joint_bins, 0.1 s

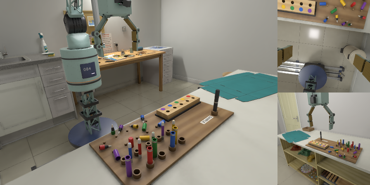R joints 7 32 108 0 40 -7, 743 -90 311, 0 0 -100, 0 -100 0, 176. Torso joints 227. Base. Camera 1399 -519 440, -72 58 -39, 64 76 -5

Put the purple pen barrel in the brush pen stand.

128 128 128 128 128 128 255 128 128 113 128
